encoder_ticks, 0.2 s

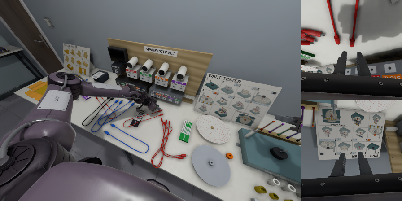R joints 43 96 -36 119 -43 -4 102, 553 -361 315, 76 20 -62, -26 97 0, 26. L joints 84 51 -116 88 -19 3 82, 611 183 57, 46 -46 -76, 71 70 0, 21. Torso joints 746. Base. Head 24 46. Camera 129 32 658, 63 28 -72, 41 -91 0
2536,3137,1636,3398,1560,2008,3203,26,3008,2633,728,3053,1833,2083,2979,21,746,0,0,2048,2320,2572

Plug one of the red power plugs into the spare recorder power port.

2536,3136,1636,3397,1560,2008,3203,26,3009,2635,728,3054,1831,2085,2980,21,746,0,0,2048,2320,2572
